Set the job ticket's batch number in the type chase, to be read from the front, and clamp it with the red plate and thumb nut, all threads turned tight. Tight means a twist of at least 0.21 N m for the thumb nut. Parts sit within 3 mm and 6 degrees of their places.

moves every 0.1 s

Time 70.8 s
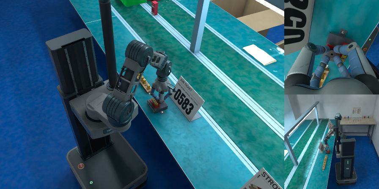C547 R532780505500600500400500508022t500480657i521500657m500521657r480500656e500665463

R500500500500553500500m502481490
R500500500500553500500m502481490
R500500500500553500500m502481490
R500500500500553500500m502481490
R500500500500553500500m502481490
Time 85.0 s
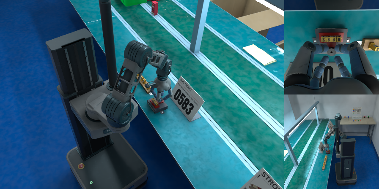C547 R532778505500600500522500597031t500475658i525500657m500525657r475500657e499665462

R500499499500447500500
R500499500500447500500
R500500500500448500500
R500500500500448500500
R500500500500448500500
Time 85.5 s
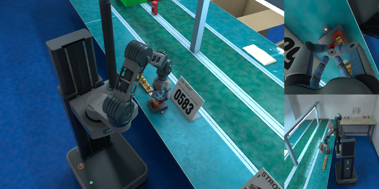C547 R532778505499600500432500573031t500475658i525500657m500525657r475500657e500665462

R499500500500448499500
R500500500500447499500
R500500500500450500500
R500504500500462500500
R499508500500475500500
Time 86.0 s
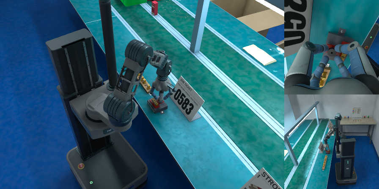C547 R532779505500600500400500499031t500475658i525500657m500525657r475500657e500664463

R500506500500487500500
hold
R500500500
hold
hold
hold
